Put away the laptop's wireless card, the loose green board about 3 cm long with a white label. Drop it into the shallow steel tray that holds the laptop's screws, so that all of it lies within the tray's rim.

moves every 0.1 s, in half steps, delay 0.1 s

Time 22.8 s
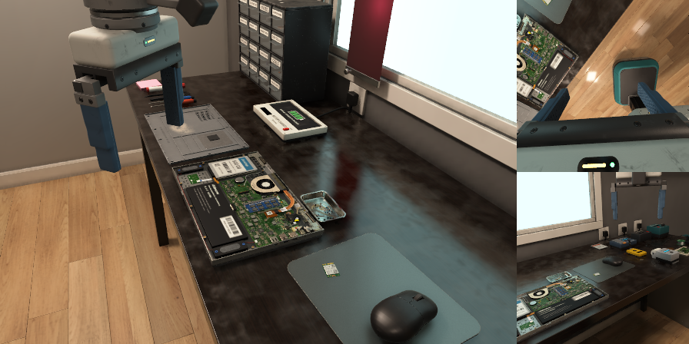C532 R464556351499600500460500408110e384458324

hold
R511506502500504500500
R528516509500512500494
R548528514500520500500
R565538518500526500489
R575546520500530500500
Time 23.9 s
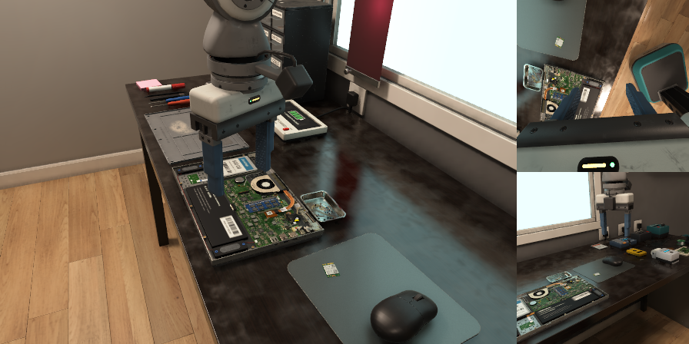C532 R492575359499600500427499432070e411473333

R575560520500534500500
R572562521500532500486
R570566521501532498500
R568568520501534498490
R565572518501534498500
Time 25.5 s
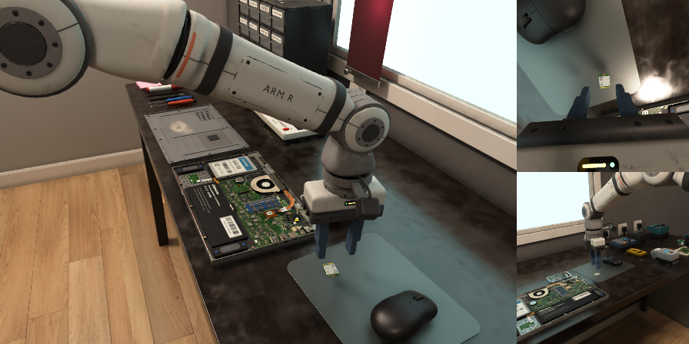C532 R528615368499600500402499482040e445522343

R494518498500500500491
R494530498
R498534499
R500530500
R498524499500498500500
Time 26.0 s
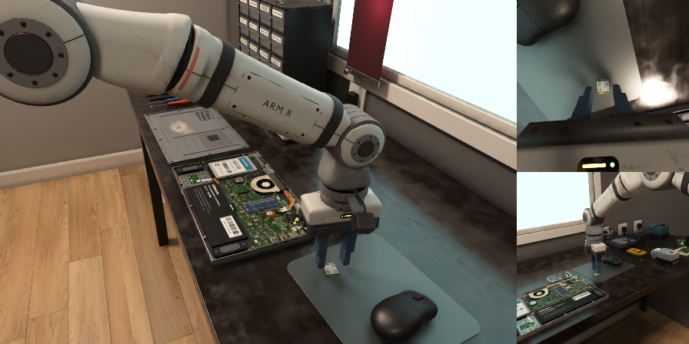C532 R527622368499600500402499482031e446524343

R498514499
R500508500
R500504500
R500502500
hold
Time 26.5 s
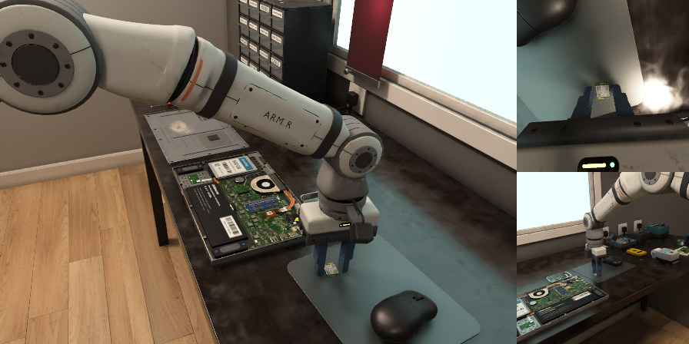C532 R527625368499600500402499481031e446526343

hold
R500500500500500500485
hold
hold
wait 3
R499492502
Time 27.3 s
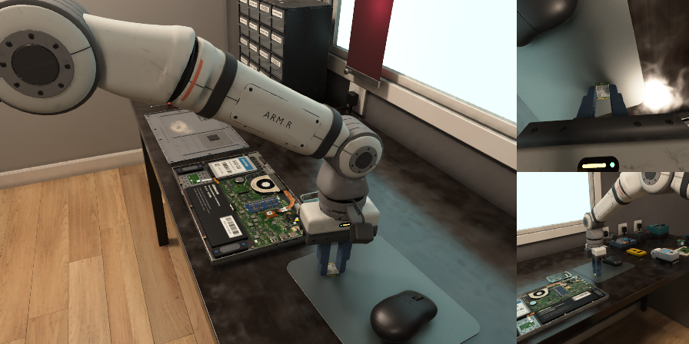C532 R527625368499600500402499481021e447526343

R499482502500498500500
R500470504498484499500
R500462507498468499500
R499458516497456498500
R498456525494450498500
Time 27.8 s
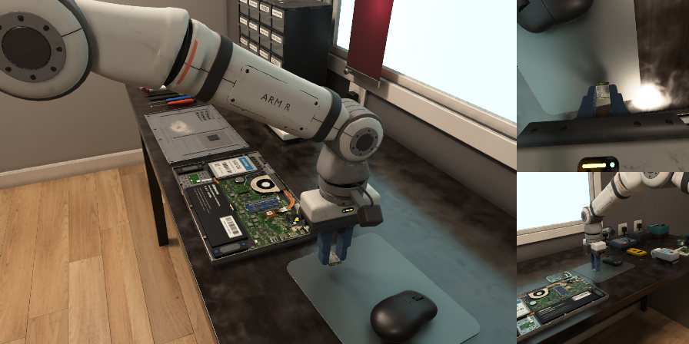C532 R527618369500600499406500466021e445523344

R499460535495448497500
R500470540495446497500
R500480548495446497500
R500488552497448498500
R498494554498448496500
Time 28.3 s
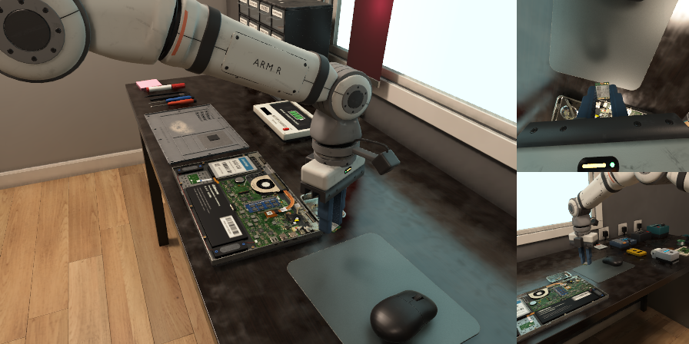C532 R527610380504600495434499425021e443521349

R500498552499446494500
R500498555499446494500
R500498555499448494500
R497500556499448494500
R498502554499446494500
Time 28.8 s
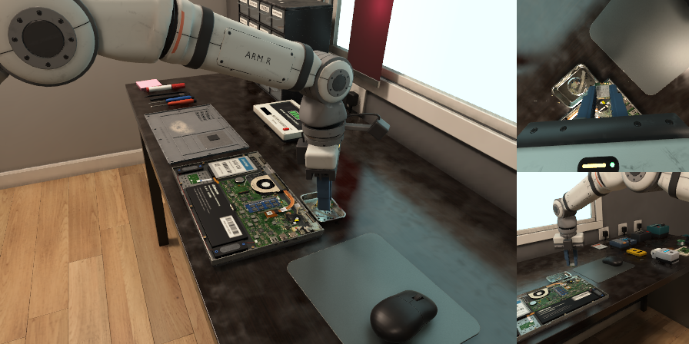C532 R527609395510599498479500402021e441524356

R499502557499446494500
R500504555500448496500
R499506549500454496500
R500504540500462496500
R499504528502476497500
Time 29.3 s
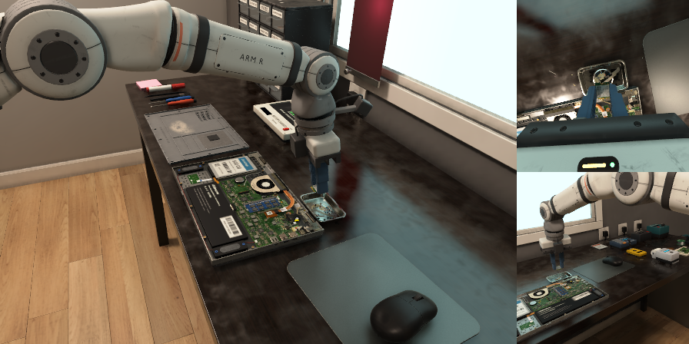C532 R527610410515599504528499404021e439532363

R498504518501488498500
R499502509
R500500504
hold
hold
R501520498499500502500
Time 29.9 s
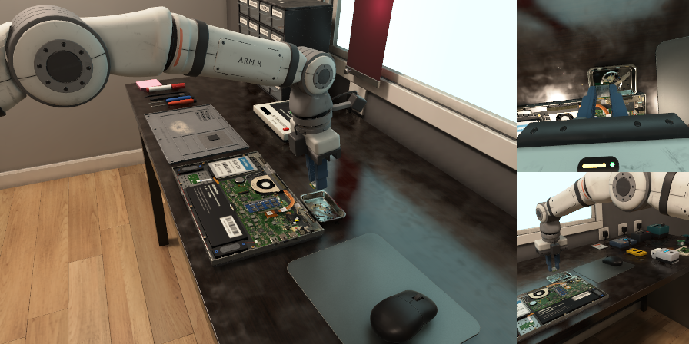C532 R527611413515599505534500406021e439533364

R501540498
R504544500501500503500
R504532500
R503522499
R502514501
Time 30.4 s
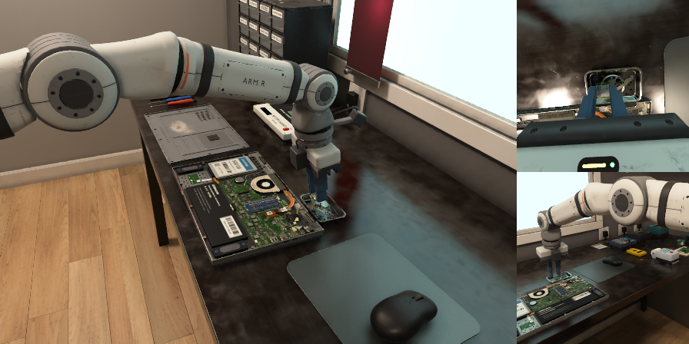C532 R527620413514599505534500406021e440543364

hold
R500502500
hold
hold
R500500500500500500510
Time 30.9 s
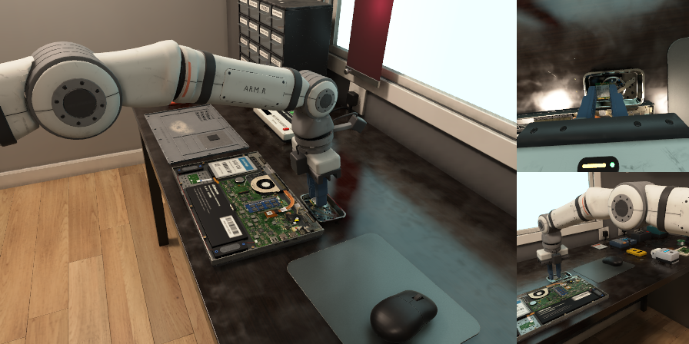C532 R527621413514599505534500406021e440544364

R500500500500500500506
hold
hold
R500496500
R497488501
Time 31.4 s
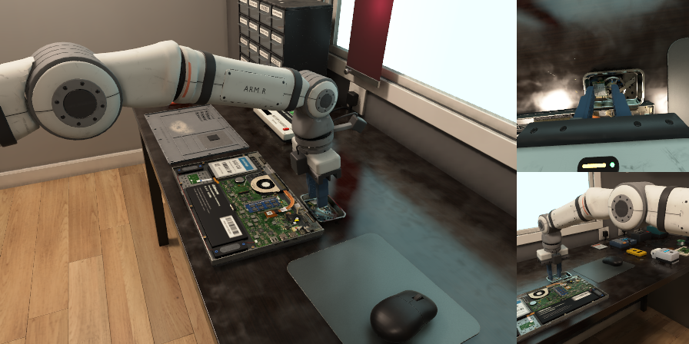C532 R528621413514599505534500406027e441544364

R496474500
R492454497
R491438496500500500513
R489424495
R488420497499500502524
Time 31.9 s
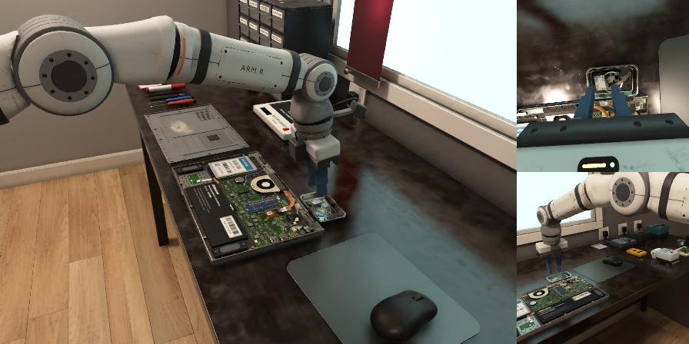C532 R526610412514599505534500406029e439531363

R491430496
R492450497
R495474497
hold
hold
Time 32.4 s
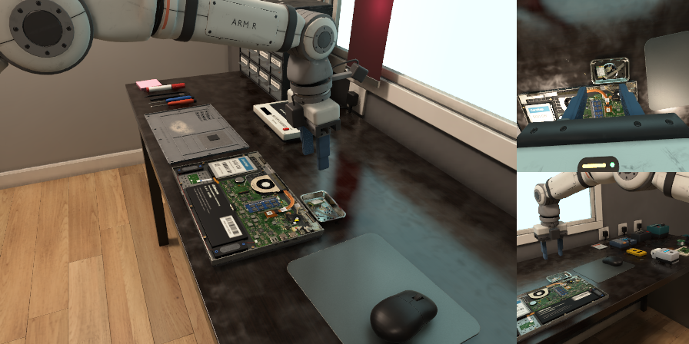C532 R524596411513599505534500406051e437523362

hold
hold
hold
hold
hold
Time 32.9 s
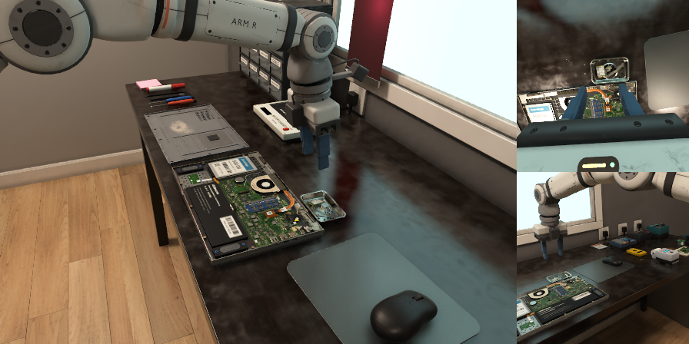C532 R524596411513599505534500406051e437523363

hold
hold
hold
hold
hold
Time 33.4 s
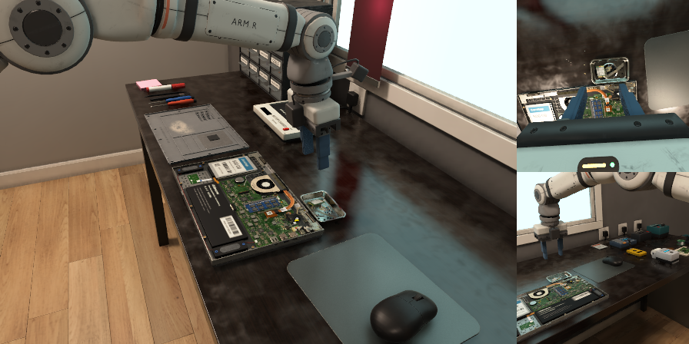C532 R524596411513599505534500406051e437523363

done
